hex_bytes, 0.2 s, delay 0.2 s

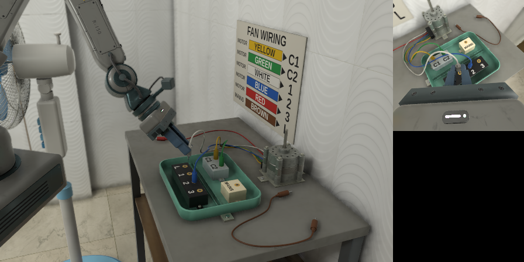R -25 383 771, 68 72 -12, -17 -1 -99, 11. Base. Camera 491, 0 40 92, 100 0 0

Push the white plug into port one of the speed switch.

7C980582E7FC81B7FBFF1800800800
